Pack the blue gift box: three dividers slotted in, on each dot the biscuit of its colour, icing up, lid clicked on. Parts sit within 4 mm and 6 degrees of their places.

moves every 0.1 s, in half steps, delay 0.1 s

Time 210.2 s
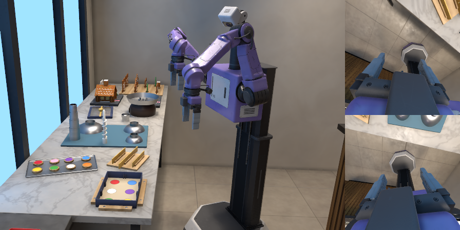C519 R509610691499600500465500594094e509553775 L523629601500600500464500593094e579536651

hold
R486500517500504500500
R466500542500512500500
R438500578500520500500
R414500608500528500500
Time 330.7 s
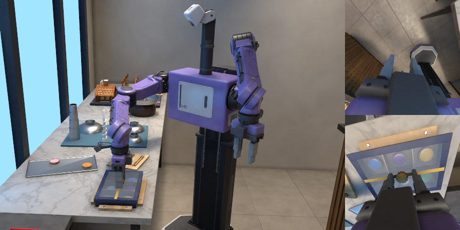C519 R454673552500600500499500400050e450609636 L563627511500600500430500572045e569542589

R500390500
R500394500
R500414500
R500450500
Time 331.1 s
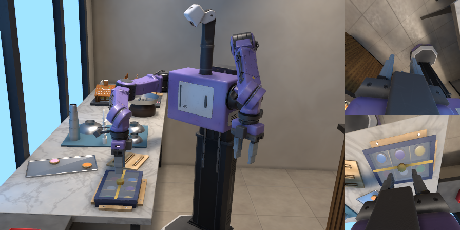C519 R454658552500600500499500400050e449602636 L563626511500600500430500572045e569542589

R500476500
hold
hold
hold
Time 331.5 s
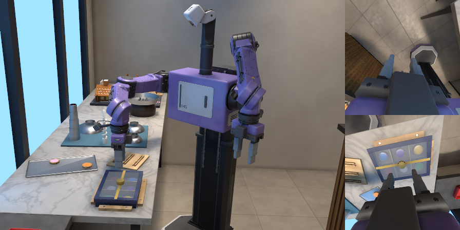C519 R454654552500600500499500400050e450599636 L563627511500600500430500572045e569542589

hold
hold
hold
hold
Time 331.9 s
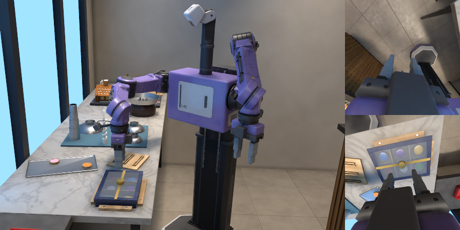C519 R454654552500600500499500400050e450599636 L563627511500600500430500572045e569542589

hold
hold
hold
hold
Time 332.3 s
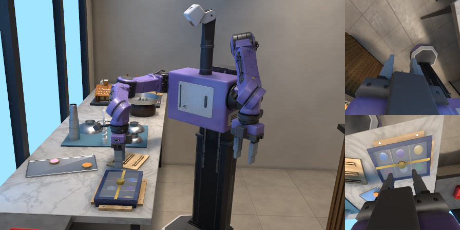C519 R454654552500600500499500400050e450599636 L563627511500600500430500572045e569542589

hold
hold
hold
hold
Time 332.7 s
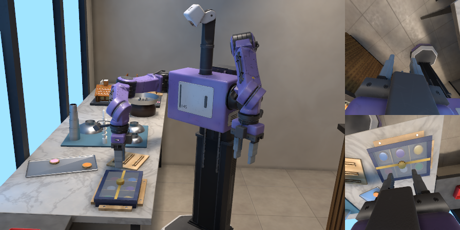C519 R454654552500600500499500400050e450599636 L563627511500600500430500572045e569542589

done
